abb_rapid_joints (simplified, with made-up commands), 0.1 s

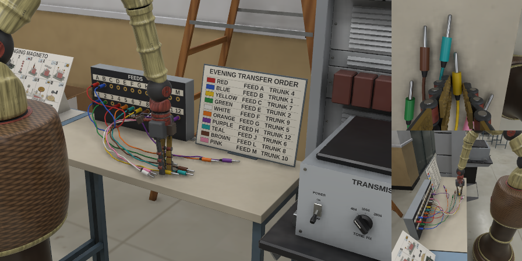R joints 16 41 33 93 -8 12 64, 523 -148 22, 1 -3 -100, -95 -31 0, 18. Torso joints 425. Base. Camera -638 -1324 803, 70 62 -36, 66 -75 -1
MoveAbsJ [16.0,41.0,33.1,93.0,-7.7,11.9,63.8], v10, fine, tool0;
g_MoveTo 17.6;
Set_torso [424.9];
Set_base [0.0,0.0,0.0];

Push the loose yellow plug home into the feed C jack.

MoveAbsJ [15.9,41.2,33.1,92.9,-7.7,11.9,63.8], v20, fine, tool0;
g_MoveTo 0.1;
